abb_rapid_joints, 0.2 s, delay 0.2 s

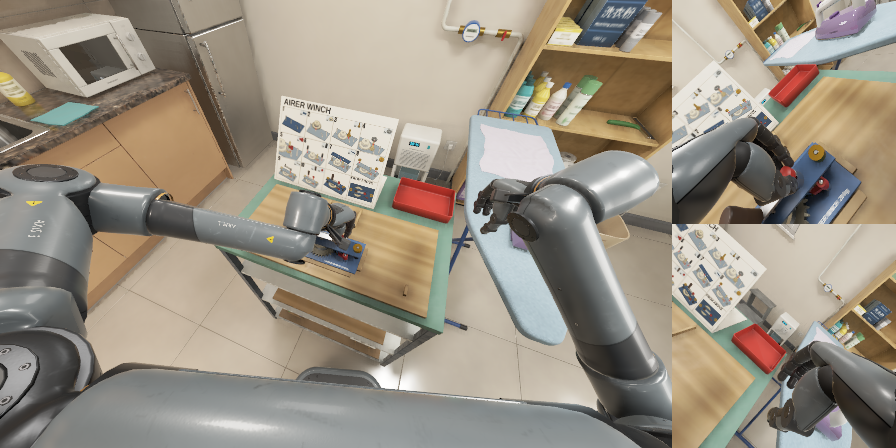R joints 2 44 1 143 31 -101 42, 461 -297 231, 1 1 -100, 99 -17 1, 38, tips 17 19 124, 26 74 125, 6 74 125, -13 40 66. L joints 68 59 -92 129 29 -54 75, 479 17 101, 0 0 -100, -86 51 0, 13, tips 17 -28 124, 24 -56 125, 6 -59 125, -14 -42 56. Torso joints 727. Camera 125 6 615, 61 5 -79, 8 -100 0
T_ROB_R: MoveAbsJ [2.2,43.8,1.2,143.4,30.9,-101.0,41.5], vmax, fine, tool0;
T_ROB_R: g_MoveTo 38.2;
T_ROB_R: Set_thumb [16.7,19.3,123.5];
T_ROB_R: Set_index [26.0,74.1,124.6];
T_ROB_R: Set_middle [5.6,73.8,124.7];
T_ROB_R: Set_ring [-13.1,40.3,66.4];
T_ROB_L: MoveAbsJ [67.7,59.1,-92.2,128.5,28.7,-54.5,75.0], vmax, fine, tool0;
T_ROB_L: g_MoveTo 13.0;
T_ROB_L: Set_thumb [17.0,-28.2,124.0];
T_ROB_L: Set_index [24.3,-56.3,124.9];
T_ROB_L: Set_middle [5.6,-59.1,124.7];
T_ROB_L: Set_ring [-13.5,-42.4,56.3];
Set_torso [727.4];

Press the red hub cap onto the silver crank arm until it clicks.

T_ROB_R: MoveAbsJ [2.2,43.8,1.1,143.4,30.9,-101.0,41.5], vmax, fine, tool0;
T_ROB_R: g_MoveTo 38.3;
T_ROB_R: Set_thumb [16.8,19.4,123.5];
T_ROB_R: Set_index [25.9,74.5,124.7];
T_ROB_R: Set_middle [5.6,73.8,123.9];
T_ROB_R: Set_ring [-13.2,40.3,66.5];
T_ROB_L: MoveAbsJ [66.6,58.5,-92.5,127.6,27.3,-54.0,75.3], vmax, fine, tool0;
T_ROB_L: g_MoveTo 0.1;
T_ROB_L: Set_thumb [20.1,-58.3,113.0];
T_ROB_L: Set_index [23.3,-41.8,118.9];
T_ROB_L: Set_middle [5.6,-45.1,117.7];
T_ROB_L: Set_ring [-13.3,-41.7,57.0];
